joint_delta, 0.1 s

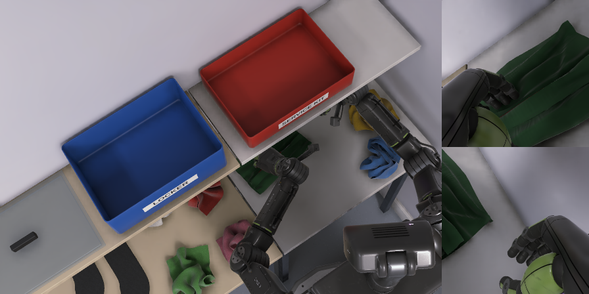R joints 36 29 -17 80 48 -74 -21, 587 -259 76, 1 0 -100, 85 52 1, 26, tips 15 26 124, 21 67 125, 4 68 125, -12 69 122, -28 70 109. L joints 47 1 -68 76 7 -85 73, 527 -50 14, 1 1 -100, -99 -16 -1, 70, tips 15 -2 125, 21 -88 126, 4 -88 125, -12 -88 121, -27 -84 110. Torso joints 428. Base. Camera -57 321 1932, 36 -13 -92, -55 -83 -10

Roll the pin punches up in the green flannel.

R500500500499500500500501t500500500i500500500m500500500r500500500l500500500 L497501499500499501501486t500489500i500505500m500505500r500505500l500503500 B500500500
